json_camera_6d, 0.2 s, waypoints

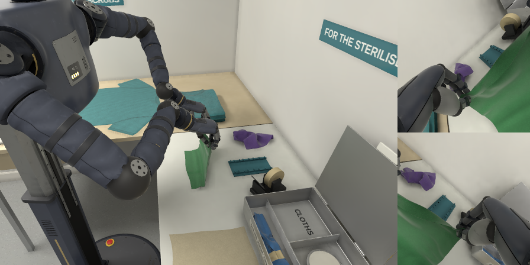R 42 39 964, 23 77 60, 92 -37 11, 0, tips 14 40 125, 21 50 125, 4 49 126, -12 47 122, -27 48 109. L 10 -28 1155, 24 80 55, -97 21 12, 1, tips 16 -41 123, 21 -56 124, 4 -57 125, -13 -52 122, -28 -54 109. Base. Camera 1611, -1 -83 -56
{"right": {"position": [0.042, 0.039, 0.964], "rotation": [-0.305, -0.524, 0.795, 0.923, -0.368, 0.111], "gripper": 0.000, "thumb": [0.014, 0.040, 0.125], "index": [0.021, 0.050, 0.125], "middle": [0.004, 0.049, 0.126], "ring": [-0.012, 0.047, 0.122], "little": [-0.027, 0.048, 0.109]}, "left": {"position": [0.010, -0.028, 1.155], "rotation": [0.024, 0.559, -0.829, -0.970, 0.213, 0.116], "gripper": 0.001, "thumb": [0.016, -0.041, 0.123], "index": [0.021, -0.056, 0.124], "middle": [0.004, -0.057, 0.125], "ring": [-0.013, -0.052, 0.122], "little": [-0.028, -0.054, 0.109]}, "base": [0.000, 0.000, 0.000]}

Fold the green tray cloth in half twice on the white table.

{"right": {"position": [0.051, 0.051, 0.973], "rotation": [-0.305, -0.527, 0.793, 0.925, -0.361, 0.116], "gripper": 0.000, "thumb": [0.015, 0.052, 0.121], "index": [0.020, 0.043, 0.123], "middle": [0.005, 0.044, 0.124], "ring": [-0.012, 0.047, 0.121], "little": [-0.027, 0.048, 0.109]}, "left": {"position": [0.019, -0.017, 1.164], "rotation": [0.024, 0.560, -0.828, -0.972, 0.206, 0.111], "gripper": 0.000, "thumb": [0.016, -0.043, 0.122], "index": [0.021, -0.053, 0.124], "middle": [0.004, -0.057, 0.125], "ring": [-0.013, -0.052, 0.122], "little": [-0.028, -0.054, 0.109]}, "base": [0.000, 0.000, 0.000]}
